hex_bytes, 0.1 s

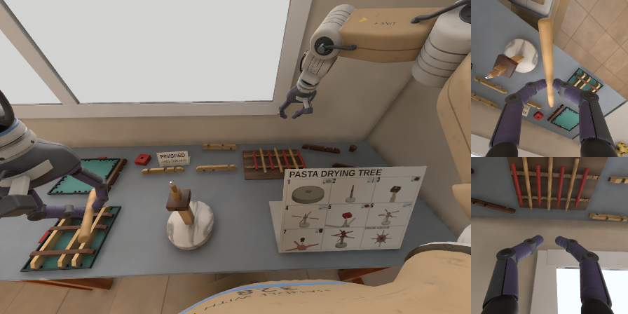R 218 334 557, -1 93 37, -100 0 -4, 19, tips 0 -18 146, 0 17 146. L -276 278 138, 0 100 0, -78 0 -63, 6, tips 0 12 145, 0 -11 146. Base. Camera 614, 0 71 70, 100 0 0

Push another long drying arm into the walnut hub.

8887F5945800800800D948008008008008008007FE7FB800800800800FFF800800800800800800800800800
